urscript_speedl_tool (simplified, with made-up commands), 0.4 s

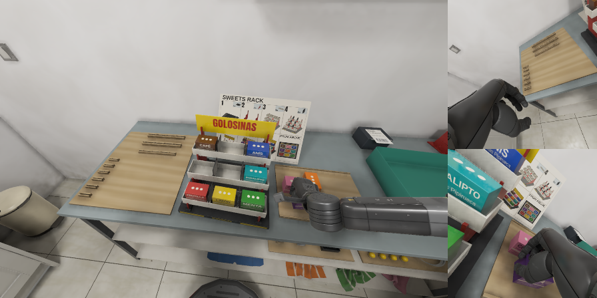R 254 545 326, 1 98 21, 25 -21 95, 2, tips 15 34 124, 16 59 125, 6 43 74, -10 40 66, -21 39 60. L -462 319 124, 0 100 0, 20 0 -98, 18, tips 13 -29 124, 21 -62 125, 4 -62 125, -10 -40 66, -22 -39 60. Base. Camera 610, 0 68 73, 100 0 0

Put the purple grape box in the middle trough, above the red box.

right: speedl(in_tool([-0.047, 0.006, 0.012, 0.00, 0.00, 0.00]), a=5)
right: rq_move(246)
right: set_thumb([0.000, 0.000, 0.000])
right: set_index([0.000, 0.000, 0.000])
right: set_middle([0.000, 0.000, 0.000])
right: set_ring([0.000, 0.000, 0.000])
right: set_little([0.000, 0.000, 0.000])
left: speedl(in_tool([0.000, 0.001, 0.000, 0.00, 0.00, 0.00]), a=5)
left: rq_move(206)
left: set_thumb([0.000, 0.000, 0.000])
left: set_index([0.000, 0.000, 0.000])
left: set_middle([0.000, 0.000, 0.000])
left: set_ring([0.000, 0.000, 0.000])
left: set_little([0.000, 0.000, 0.000])
set_base([0.000, 0.000, 0.000])
